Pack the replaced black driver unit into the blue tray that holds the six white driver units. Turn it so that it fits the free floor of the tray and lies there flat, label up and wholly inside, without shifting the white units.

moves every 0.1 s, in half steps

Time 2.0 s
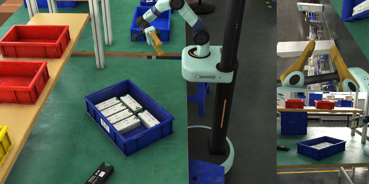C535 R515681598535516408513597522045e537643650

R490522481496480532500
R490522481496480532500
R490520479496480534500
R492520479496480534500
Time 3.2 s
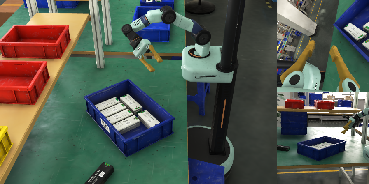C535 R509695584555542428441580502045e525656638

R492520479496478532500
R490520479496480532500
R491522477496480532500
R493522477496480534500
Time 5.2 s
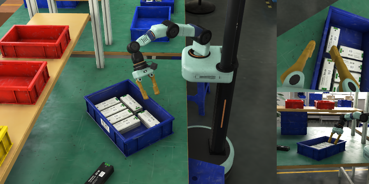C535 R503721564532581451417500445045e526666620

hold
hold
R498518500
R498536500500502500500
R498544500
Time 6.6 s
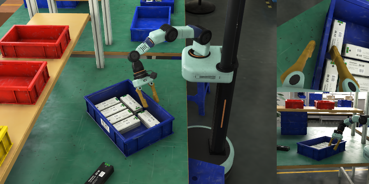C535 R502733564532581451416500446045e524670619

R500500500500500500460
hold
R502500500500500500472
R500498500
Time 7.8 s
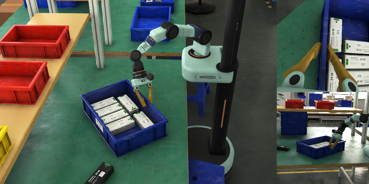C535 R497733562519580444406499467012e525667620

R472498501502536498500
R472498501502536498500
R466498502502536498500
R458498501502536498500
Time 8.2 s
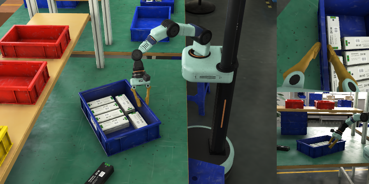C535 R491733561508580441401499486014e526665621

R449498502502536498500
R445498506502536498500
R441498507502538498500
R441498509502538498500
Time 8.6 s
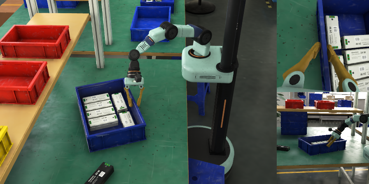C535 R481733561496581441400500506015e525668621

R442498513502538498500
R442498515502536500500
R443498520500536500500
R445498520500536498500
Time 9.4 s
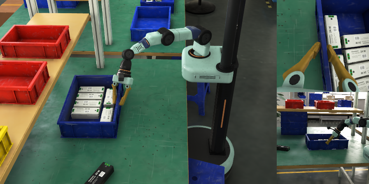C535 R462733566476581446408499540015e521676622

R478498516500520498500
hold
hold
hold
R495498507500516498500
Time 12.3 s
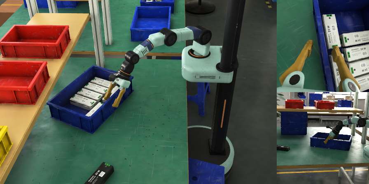C535 R454733570453581464439500579056e524675618

R502500500500500500540
R500500500500500500539
hold
hold
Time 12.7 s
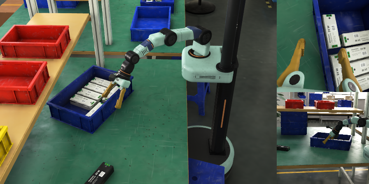C535 R454733570453581464439500579096e524675618

hold
R502486502
R506464505
R510444517
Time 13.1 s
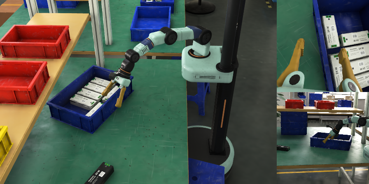C535 R455730570453581464439500579100e524672618

R512436534500502500500
R513448558500508498500
R517470584502512496500
R518486603502514496500
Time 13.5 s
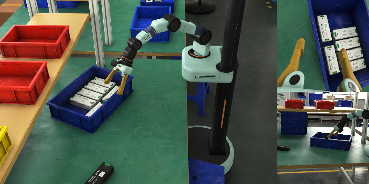C535 R457719581452581466443500582100e529658625

R520492611502516496500
R518494611502516496500
R518494609502516496500
R517496601504514496500
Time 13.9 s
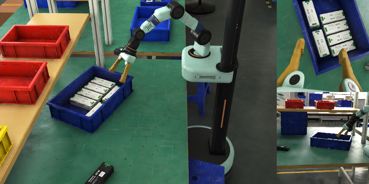C535 R461717603450582472452501588100e534647635

R516498590504512496500
R512508574502510496500
R508524553502508496500
R504528533
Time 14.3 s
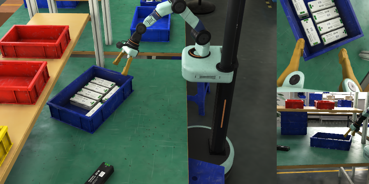C535 R464719618450583476458501591100e536644641

hold
R502504504502502500500
hold
hold
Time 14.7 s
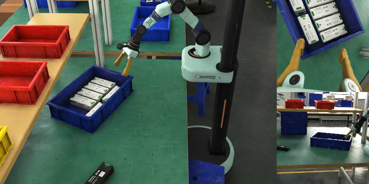C535 R464721620450584478459500591100e536644641

R487512505500496500500
R479522506500492500500
R483532506
R496536504
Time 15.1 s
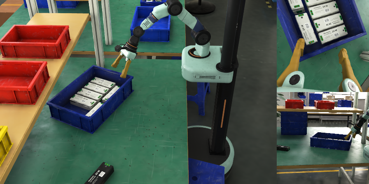C535 R461725621451584476456500590100e532647641

R500534500
R502528498500498500500
R501518490498490502500
R500506480497480506500
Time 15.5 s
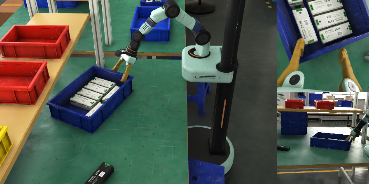C535 R461731620452584474454501589100e529650641

R498500468497476506500
R495498457498478502500
R492498447500484500500
R491498437
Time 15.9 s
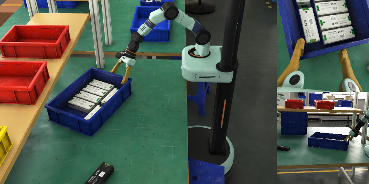C535 R460731613454582467443501582100e528652640

R492498429500490502500
R490498426
R490498426500490502500
R488498426
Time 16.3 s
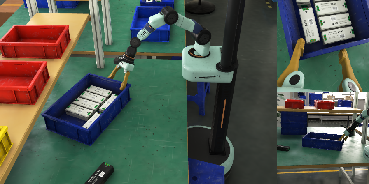C535 R459731600454582466441501581100e526656633

R488498426502490500500
R488498426
R490498426500490502500
R490498426
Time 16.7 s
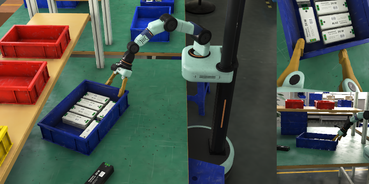C535 R456731586456583465439501579100e525662626

R490498428500490502500
R490500432500490502500
R491500441
R494500451498492504500
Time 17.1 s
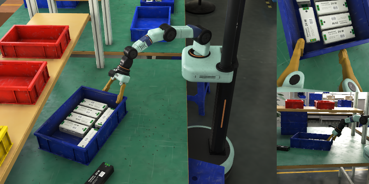C535 R454731574457583464437501578100e523672620

R496500467
hold
hold
hold
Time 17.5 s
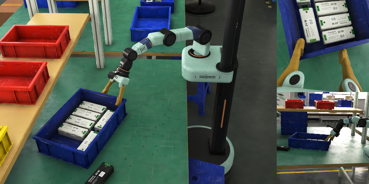C535 R454731571457582463436501577100e523676619

R496498479495496509500
R492498467488498517500
R487498452485498522500
R486498448483500526500
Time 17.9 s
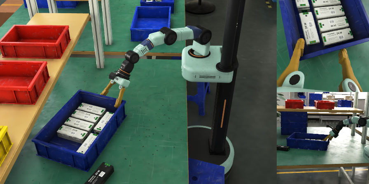C535 R453730566450575457437502578100e524674618

R486498444483502528500
R486498446483504526500
R486498446485502524500
R488498450486502520500
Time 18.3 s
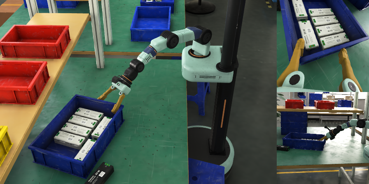C535 R450730557436560451440500580100e525678614

R491496455488502517500
R496498465490502513500
R500498480
hold
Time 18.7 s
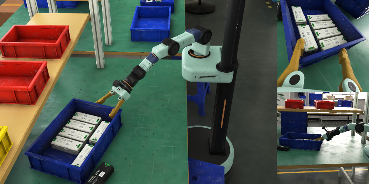C535 R448730550431551449441501581100e526685612

R502500496
hold
hold
hold
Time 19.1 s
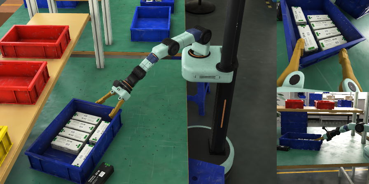C535 R448730550430551449441501581100e526685612

R505500494502496498500
R511502489504490496500
R514502483504486496500
R516502480504484498500
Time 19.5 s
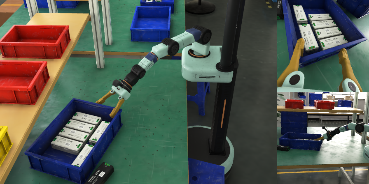C535 R448729551433553448439501579100e526686612

R519502474502482500500
R517502478502482500500
R512502487502484500500
R511502489502484500500
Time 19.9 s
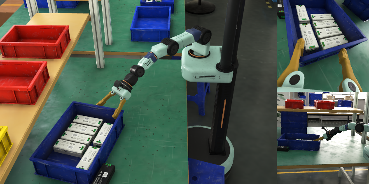C535 R451729547439554442432501573100e526685613

R511502493502484500500
R513502493502482500500
R509502495502480502500
R508502497502480502500
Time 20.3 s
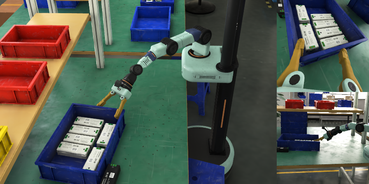C535 R452729547443554438426501568100e525685614

R508502503502480502500
R507502505500482502500
R506502501500484502500
hold
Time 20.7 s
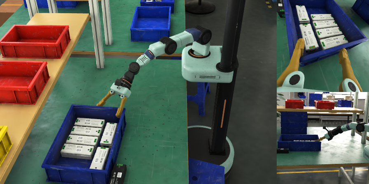C535 R453729548448553433421501562100e523685615

hold
hold
R502500500502502500500
R500494502500510500500
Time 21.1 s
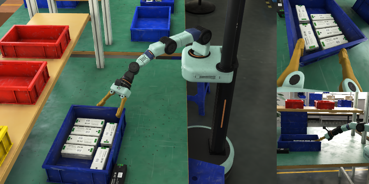C535 R453729548447554434422501563099e524684615

R498472500498508500500
R498448498500502500500
R500438498504502496500
R502440500511506493500
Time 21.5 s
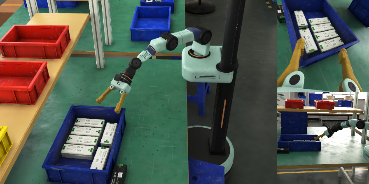C535 R453721548445555437425502566100e525679615

R500458504511508495500
R498482504
R498496502
hold
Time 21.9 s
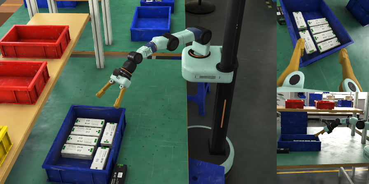C535 R452715548444559442428500569100e526679614

hold
R500502500
R500510500e500514500
R500524500e500528500
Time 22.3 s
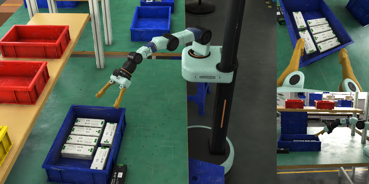C535 R452716548444559442428500569100e525680614

R500532500e500534500
R500524500e500526500
Re500510500
hold
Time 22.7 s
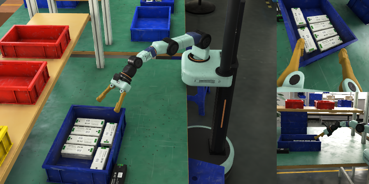C535 R452721548444559442428500569100e525685614

R500500500
hold
hold
R504500504500512500460
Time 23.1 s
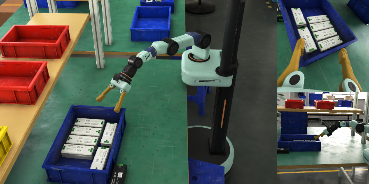C535 R452721548444559441428500569100e525685614

R507502505500526500460
R512500503500532502460
R514500502498532504500
R514498502496532504460
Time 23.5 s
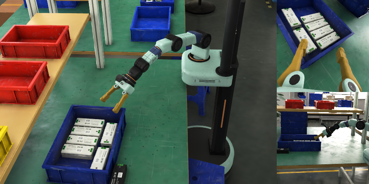C535 R454722549433558454443500582073e530678611

R512498501495534506461
R509498505497534508500
R507498505495532511500
R506498505495530511500
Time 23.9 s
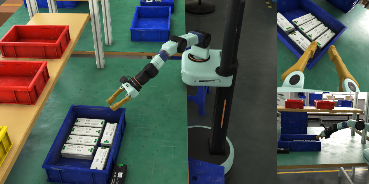C535 R457721549421553469463500593034e535679606

R504502504497524512500
R502514502497514508500
R502524500498506504500
R500528502
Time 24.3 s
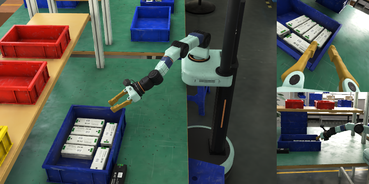C535 R457724549415547477474500597034e537684603

R500528502
R500520502
R500512500
hold
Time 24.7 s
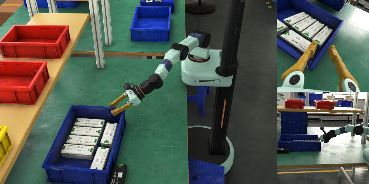C535 R457728550415547477474500597034e536687603

hold
hold
R500500500500502500466
hold
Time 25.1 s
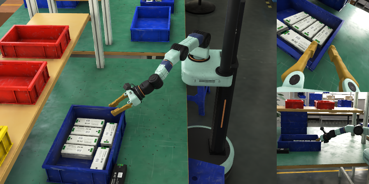C535 R457728549415547478475501597034e536687603

hold
hold
hold
R502498498500498502500
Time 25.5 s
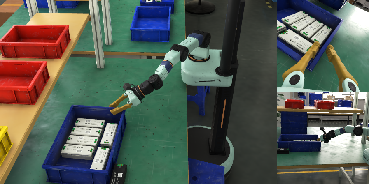C535 R457728550415548479477501597020e536688603

R502498496
hold
R493498493500486502500
R479498492500480500500
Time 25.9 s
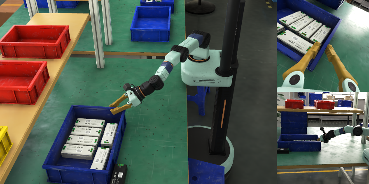C535 R457728550414547481479501598017e537688602

R471498489500476500500
R472498483500476500500
R480498480500474502500
R486498480500474502500
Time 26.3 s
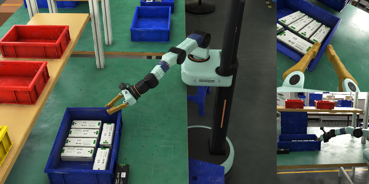C535 R452728550416547474471500596017e534692604

R490498481500472502500
R488498483500472500500
R490498485500472500500
R489498487500474502500
